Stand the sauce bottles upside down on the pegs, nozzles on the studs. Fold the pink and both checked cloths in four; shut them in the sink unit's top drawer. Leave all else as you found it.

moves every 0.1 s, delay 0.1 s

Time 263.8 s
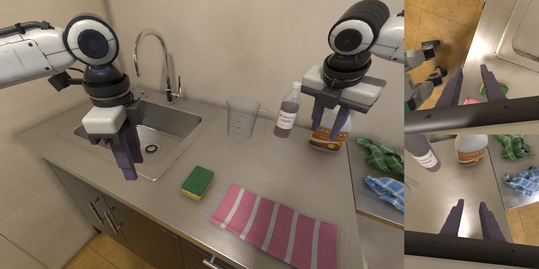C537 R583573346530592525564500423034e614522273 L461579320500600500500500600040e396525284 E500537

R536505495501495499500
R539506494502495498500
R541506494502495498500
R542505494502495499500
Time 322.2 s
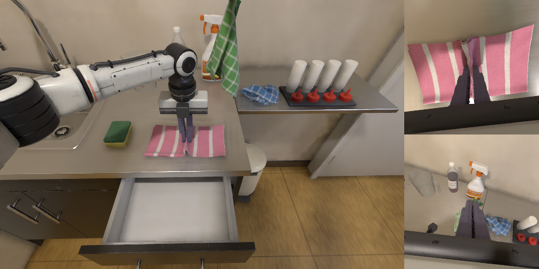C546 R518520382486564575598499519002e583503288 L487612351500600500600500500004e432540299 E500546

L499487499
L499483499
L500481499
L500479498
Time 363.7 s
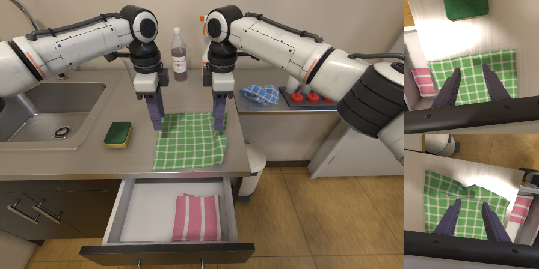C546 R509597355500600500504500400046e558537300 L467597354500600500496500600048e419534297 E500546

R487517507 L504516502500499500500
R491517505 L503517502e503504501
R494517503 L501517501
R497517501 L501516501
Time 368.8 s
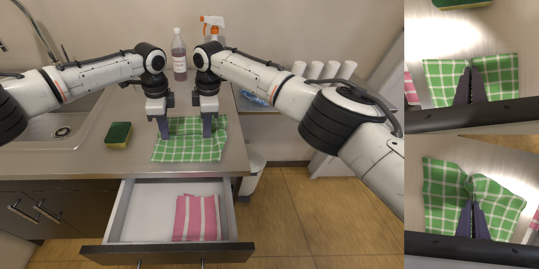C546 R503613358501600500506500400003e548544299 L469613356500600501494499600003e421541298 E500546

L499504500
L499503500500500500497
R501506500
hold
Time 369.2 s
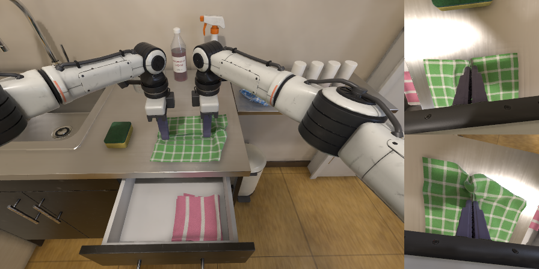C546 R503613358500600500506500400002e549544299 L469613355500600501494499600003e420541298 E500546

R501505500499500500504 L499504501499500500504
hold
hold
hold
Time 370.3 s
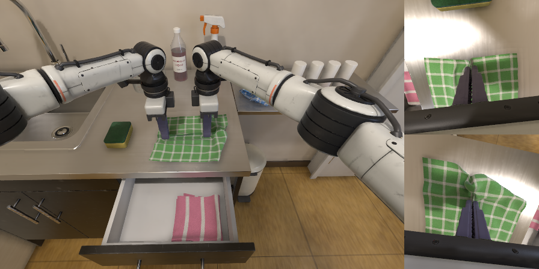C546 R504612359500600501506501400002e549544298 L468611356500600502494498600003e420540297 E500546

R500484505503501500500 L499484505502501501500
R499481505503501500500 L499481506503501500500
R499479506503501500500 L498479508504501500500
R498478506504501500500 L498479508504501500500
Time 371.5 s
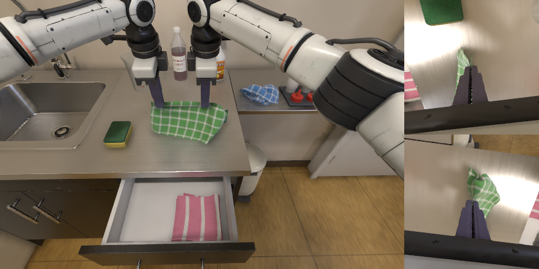C546 R501585366500599516501516401002e550530299 L466585366500599517499483599003e419526297 E500546

R499483505503501499500 L499483506503501500500
R499487504503501500500 L499487505503500500500
R500491503 L500492503
R501494502 L500495502
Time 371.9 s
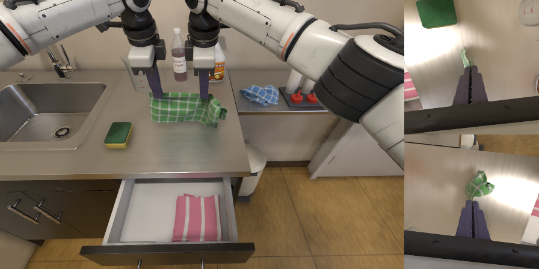C546 R501580368501598520500520402002e549527298 L466579368500598521499479598003e419524296 E500546

L500497501
hold
hold
hold
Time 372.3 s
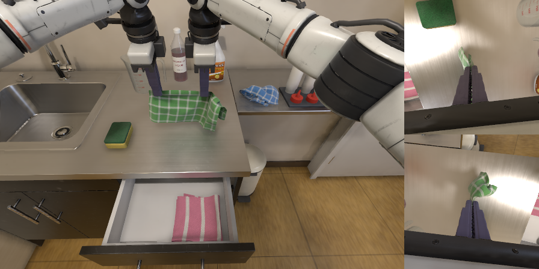C546 R501579368501598520500520402002e548527298 L466578368500598520499480598003e420523296 E500546

hold
hold
hold
hold
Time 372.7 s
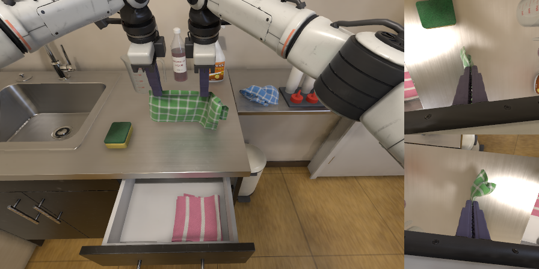C546 R501579368501598520500520402002e548527298 L466578368500598521499479598003e420523296 E500546

hold
hold
hold
hold
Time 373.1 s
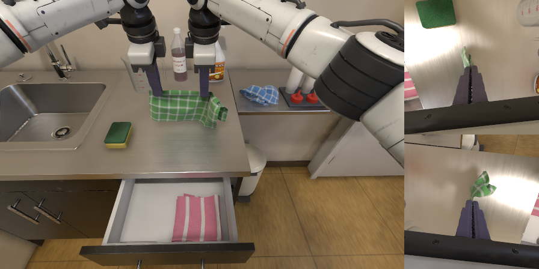C546 R501579368501598520500520402002e548527298 L466578368500598520499480598003e420524296 E500546

hold
hold
hold
hold
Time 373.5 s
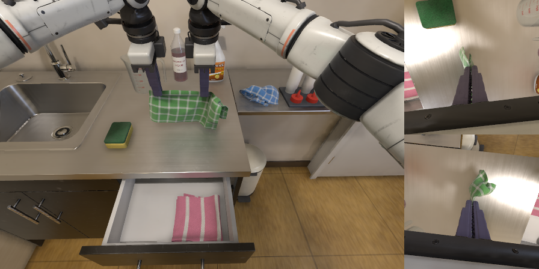C546 R501579368501598520500520402002e548527298 L466578368500598520499480598003e420524296 E500546

hold
hold
hold
hold
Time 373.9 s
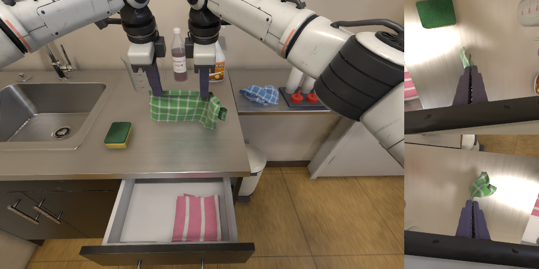C546 R501579368501598520500520402002e548527298 L466578368500598520499480598003e420524296 E500546

hold
hold
hold
hold
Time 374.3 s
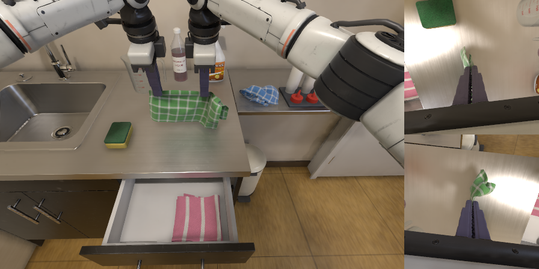C546 R501579368501598520500520402002e548527298 L466578368500598520499480598003e420524296 E500546

hold
hold
hold
hold
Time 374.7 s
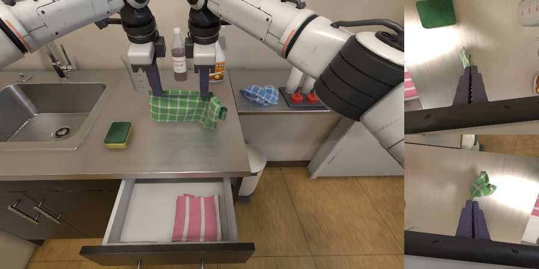C546 R501579368501598520500520402002e548527298 L466578368500598521499479598003e420524296 E500546

hold
hold
hold
hold
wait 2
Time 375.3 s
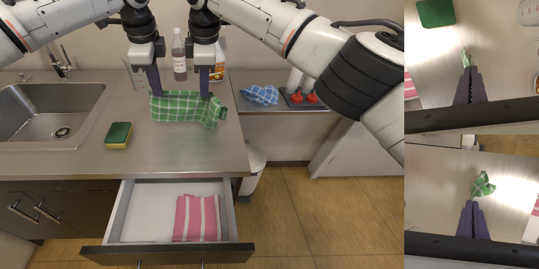C546 R501579368501598520500520402002e548527298 L466578368500598520499480598003e420524296 E500546

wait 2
R500500501
R500501502501500500500 L500501501
R500501502 L500502503501501501500
R500503504501500500500 L500504505
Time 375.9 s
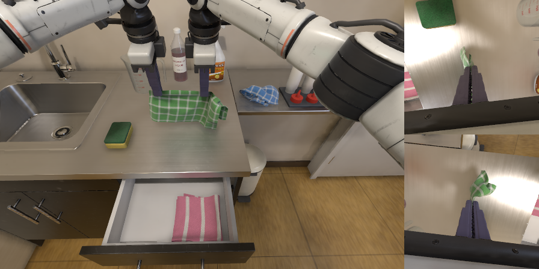C546 R501579369501598521500521402002e549527298 L466579369500598521499479598003e420524297 E500546

R499504506502500500500 L500505506502500500500
R499506507 L500506507
R499507507502500501500 L499507507502500500500
R500507504502500501500 L500508503
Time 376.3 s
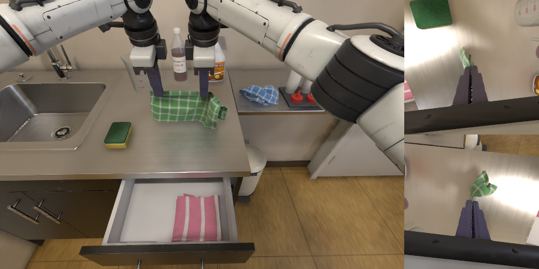C546 R501581371501597523500523403002e547528298 L466581371500597523500477597003e421525297 E500546

R500508499 L500509499502500500500
R500510493501500500500 L500510494
R500511490 L500511490
R500511488 L500511488
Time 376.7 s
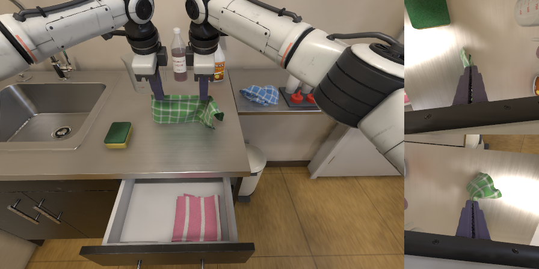C546 R501585370500597525500525403002e553532299 L466585370499597525500475597003e417527296 E500546

R500511487499500500500 L500511487
R501511486 L499511486499500500500
R500512486499500500500 L500511486
R500512487 L500511487499500500500
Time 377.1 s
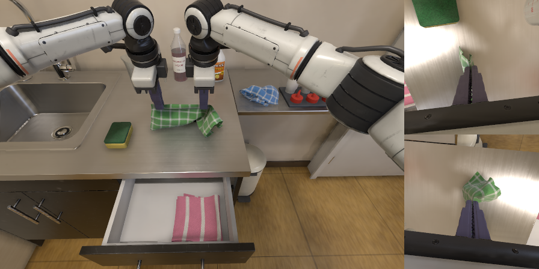C546 R501591363500597525500525403002e558535300 L466591363499597525500475597003e412530295 E500546

R500511487499500500500 L500512487498500500500
R500511486498500500500e508503500 L500512486
R500512486 L500512486
R500511487499500500500 L500511486499500500500
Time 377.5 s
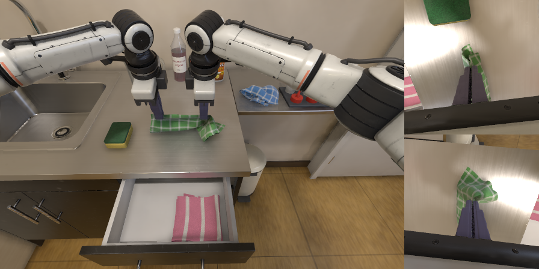C546 R501595358500597523500523403002e562537299 L466595358500597523500477597003e409532294 E500546

R500511486 L500511486498500500500
R501511486498500500500 L500511486
R500511486 L499511487499500500500e492501496
R500510487 L499510487499500500500
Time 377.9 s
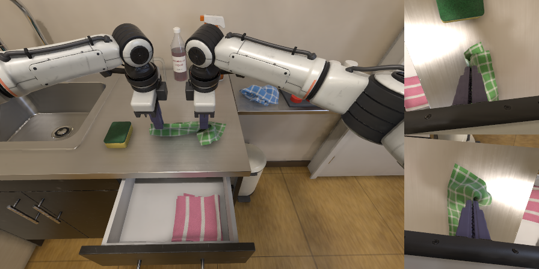C546 R501600352500598521500521402002e566540299 L466600352500598522500478598003e406534292 E500546

R500509487499500500500 L500509487
R500509486498500500500 L500509487499500500500
R500509486 L500509487498500500500
R500508487 L500508486
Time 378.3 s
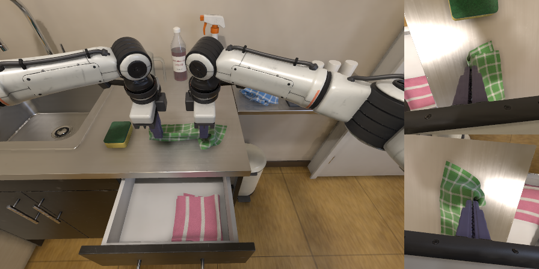C546 R501604345500598520500520402002e568543299 L466604346500598520500480598003e403535291 E500546

R500508487499500500500 L500508486
R500508486498500500500 L500508486499500500500
R500508487 L500508487
R500508488 L500508488499500500500
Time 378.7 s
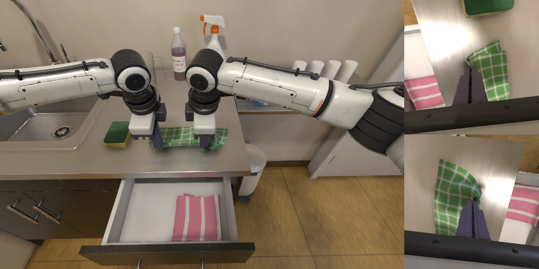C546 R501608340500598518500518402002e570545298 L466608339500598519500481598003e401537290 E500546

R500507489499500500500 L500507490
R500505493 L499505493499500500500
R500503496 L499503495
hold
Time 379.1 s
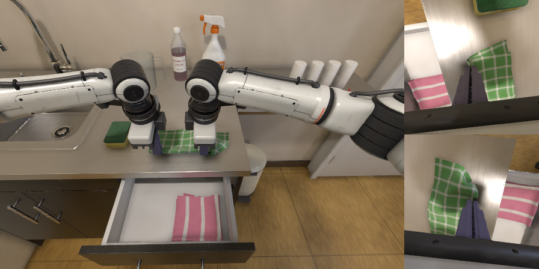C546 R501610336500598518500518402002e571547298 L466610336500598518500482598003e400538289 E500546

hold
hold
R500500500
R500500500500500500528
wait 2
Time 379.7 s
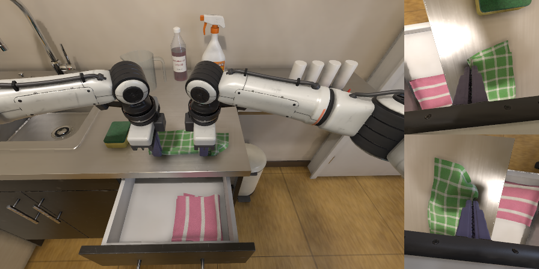C546 R501610336500598518500518402002e571547298 L466610336500598518500482598003e400538289 E500546

hold
hold
hold
hold
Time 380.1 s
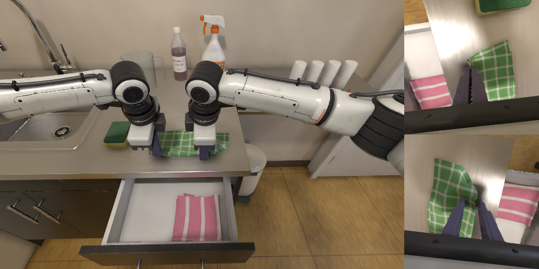C546 R501610336500598517500517402030e571547298 L466610336500598518500482598003e400538289 E500546

hold
R500498500
R500495500
R500491500
R500488499
R501485499
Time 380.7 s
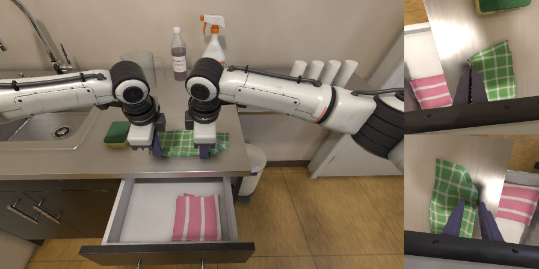C546 R501607336500598518500518402030e571545298 L466610336500598518500482598003e400538289 E500546

R503483500e502488501
R508484501498500500500
R513486501496500500500
R519488501495500500500
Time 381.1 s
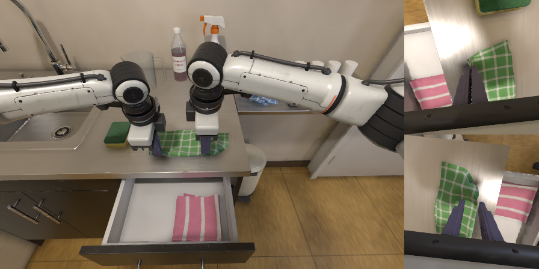C546 R503601336500599516500516401030e574542298 L466610336500598518500482598003e400538289 E500546

R524490501494500500500
R526491501494499499500
R525492501494499499500
R523493501494500500500
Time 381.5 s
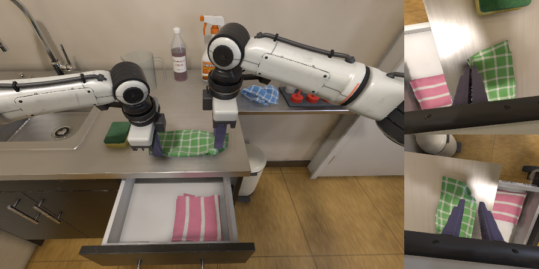C546 R514596337500600507501507400030e580540297 L466610336500598518500482598003e400538289 E500546

R519494501495500500500
R514495501497500499500
R508497501498500499500
R504499500
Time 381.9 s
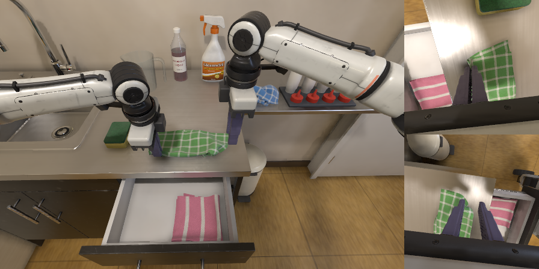C546 R521594337500600501501501400030e583539296 L466610336500598518500482598003e400538289 E500546

hold
hold
hold
R499502502
R499504505500500500503
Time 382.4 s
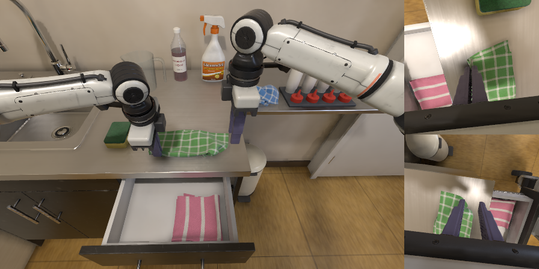C546 R522594337500600500501500400030e583539296 L466610336500598518500482598003e400538289 E500546

R499507509
R498509513500500500504
R497512516
R496514518500501501500
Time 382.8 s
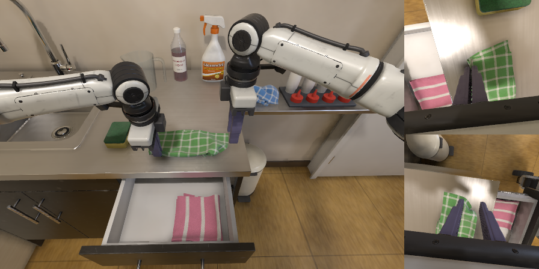C546 R521597342500600500501500400034e579541297 L466610336500598518500482598003e400538289 E500546

R496514518
R496514517501500500504
R497514515
R498514512
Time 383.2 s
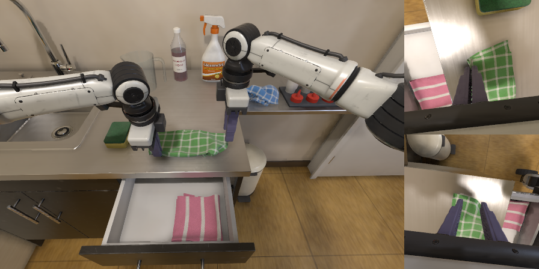C546 R519603349500600499500499400038e573543298 L466610336500598518500482598003e400538289 E500546

R499513508
R499512504
R499511503
R499509502
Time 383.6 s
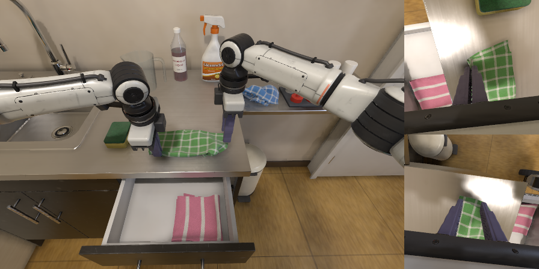C546 R519609352500600500500500400038e570545298 L466610336500598518500482598003e400538289 E500546

R500506501
R500503501
R500502501
Re501497500
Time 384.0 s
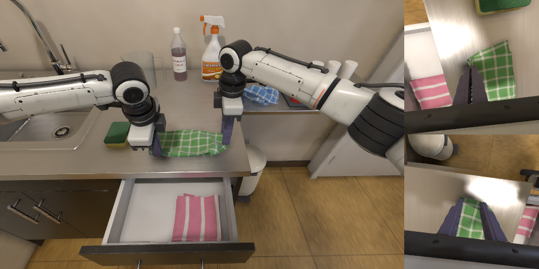C546 R519611353500600500500500400038e570546298 L466610336500598518500482598003e400538289 E500546

R500500500
hold
hold
hold
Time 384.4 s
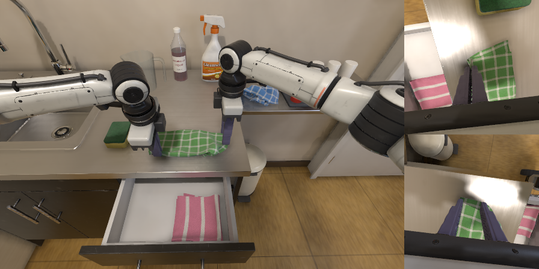C546 R519611353500600500500500400038e570545298 L466610336500598518500482598003e400538289 E500546

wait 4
R501502500
R501504500
R500505500
R500504500
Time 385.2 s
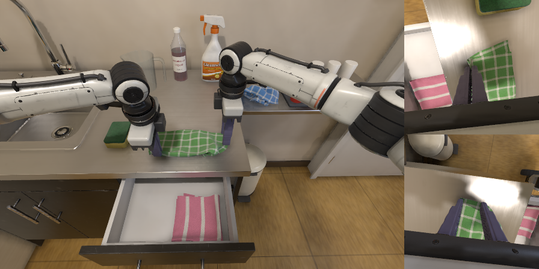C546 R519613353500600500500500400038e570546298 L466610336500598518500482598003e400538289 E500546

R500504500
R500505500500500500494
hold
R500505500
hold
